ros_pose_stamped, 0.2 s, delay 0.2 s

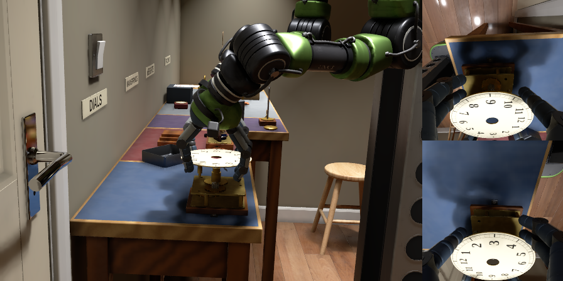R 369 175 92, 1 24 -97, -100 -7 -3, 74, tips 0 -46 146, 12 45 147, -12 46 147. L 376 304 93, -1 -25 -97, 98 -18 4, 75, tips 0 46 146, 12 -45 147, -12 -45 146. Base. Camera 417 1187 349, -4 -97 -23, -100 3 3
right_pose: {position: {x: 0.3685, y: 0.1754, z: 0.0919}, orientation: {x: -0.726, y: 0.677, z: 0.078, w: 0.094}}
right_gripper: {position: 0.0745}
right_thumb: {thumb_x: 0.0000, thumb_y: -0.0463, thumb_z: 0.1457}
right_index: {index_x: 0.0115, index_y: 0.0450, index_z: 0.1467}
right_middle: {middle_x: -0.0115, middle_y: 0.0456, middle_z: 0.1469}
left_pose: {position: {x: 0.3764, y: 0.3040, z: 0.0934}, orientation: {x: 0.765, y: 0.632, z: -0.082, w: 0.093}}
left_gripper: {position: 0.0745}
left_thumb: {thumb_x: 0.0000, thumb_y: 0.0465, thumb_z: 0.1458}
left_index: {index_x: 0.0115, index_y: -0.0454, index_z: 0.1467}
left_middle: {middle_x: -0.0115, middle_y: -0.0449, middle_z: 0.1463}
base: {forward: 0.0000, left: 0.0000, turn_left: 0.000}

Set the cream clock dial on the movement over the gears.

right_pose: {position: {x: 0.3675, y: 0.1773, z: 0.0761}, orientation: {x: -0.726, y: 0.676, z: 0.080, w: 0.094}}
right_gripper: {position: 0.0729}
right_thumb: {thumb_x: 0.0000, thumb_y: -0.0454, thumb_z: 0.1453}
right_index: {index_x: 0.0115, index_y: 0.0449, index_z: 0.1468}
right_middle: {middle_x: -0.0115, middle_y: 0.0441, middle_z: 0.1470}
left_pose: {position: {x: 0.3757, y: 0.3035, z: 0.0759}, orientation: {x: 0.766, y: 0.631, z: -0.083, w: 0.091}}
left_gripper: {position: 0.0731}
left_thumb: {thumb_x: 0.0000, thumb_y: 0.0466, thumb_z: 0.1458}
left_index: {index_x: 0.0115, index_y: -0.0453, index_z: 0.1468}
left_middle: {middle_x: -0.0115, middle_y: -0.0429, middle_z: 0.1473}
base: {forward: 0.0000, left: 0.0001, turn_left: 0.000}
